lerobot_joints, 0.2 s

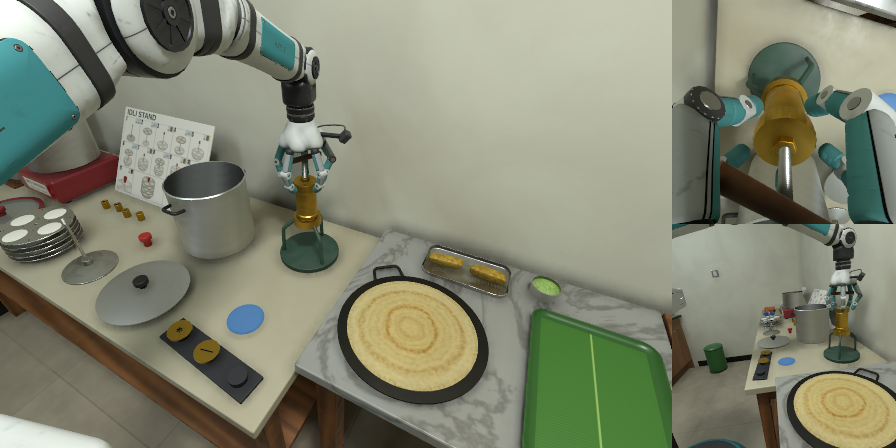R joints 5 64 48 0 68 -128, 785 -61 994, 0 0 -100, -54 84 0, 71, tips 0 -43 146, 41 -14 146, 26 36 147, -26 35 147, -41 -13 146. Torso joints 779. Base. Camera 104 -274 1383, 79 16 -59, 20 -98 0
{"j1.pos": 4.8, "j2.pos": 64.5, "j3.pos": 47.6, "j4.pos": -0.1, "j5.pos": 67.9, "j6.pos": -127.7, "grip.pos": 45, "thumb_x.pos": 0.0, "thumb_y.pos": -43.4, "thumb_z.pos": 146.3, "index_x.pos": 41.2, "index_y.pos": -13.7, "index_z.pos": 146.2, "middle_x.pos": 25.7, "middle_y.pos": 35.7, "middle_z.pos": 147.0, "ring_x.pos": -25.9, "ring_y.pos": 35.3, "ring_z.pos": 146.7, "little_x.pos": -41.4, "little_y.pos": -12.9, "little_z.pos": 146.2, "t1.pos": 779.0, "forward.pos": 0.0, "left.pos": 0.0, "turn_left.pos": 0.0}

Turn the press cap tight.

{"j1.pos": 4.8, "j2.pos": 64.5, "j3.pos": 47.5, "j4.pos": -0.2, "j5.pos": 67.9, "j6.pos": -152.7, "grip.pos": 45, "thumb_x.pos": 0.0, "thumb_y.pos": -42.7, "thumb_z.pos": 146.2, "index_x.pos": 41.3, "index_y.pos": -13.8, "index_z.pos": 146.2, "middle_x.pos": 25.6, "middle_y.pos": 35.7, "middle_z.pos": 147.0, "ring_x.pos": -26.1, "ring_y.pos": 35.8, "ring_z.pos": 146.7, "little_x.pos": -41.5, "little_y.pos": -13.0, "little_z.pos": 146.2, "t1.pos": 779.0, "forward.pos": 0.0, "left.pos": 0.0, "turn_left.pos": 0.0}
